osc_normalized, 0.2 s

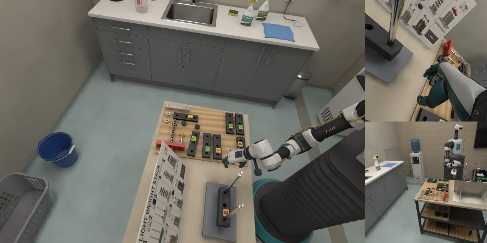R 450 -359 113, -20 6 -98, 75 -63 -19, 54, tips 15 12 125, 24 82 126, 6 82 125, -10 40 66, -22 39 59. Base. Camera 956 -175 1048, -36 -48 -80, -85 51 7

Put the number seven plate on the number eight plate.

[-0.071, -0.270, -0.041, -0.052, -0.062, 0.038, -0.13, 0.000, 0.000, 0.000, 0.000, 0.000, 0.000, 0.000, 0.000, 0.000, 0.000, 0.000, 0.000, 0.000, 0.000, 0.000, 0.000, 0.000, 0.000]
